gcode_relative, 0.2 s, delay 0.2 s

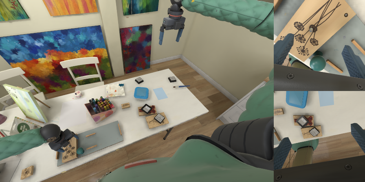R 672 -442 549, 0 0 -100, 0 -100 0, 110. L 459 316 88, 1 0 -100, 51 -86 0, 89. Base. Camera 134 -28 832, 61 -23 -76, -35 -94 0

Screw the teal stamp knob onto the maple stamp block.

T2 G91 G1 X-6.7 Y-5.9 Z0.2 A0.0 B0.1 C7.7 S83.3
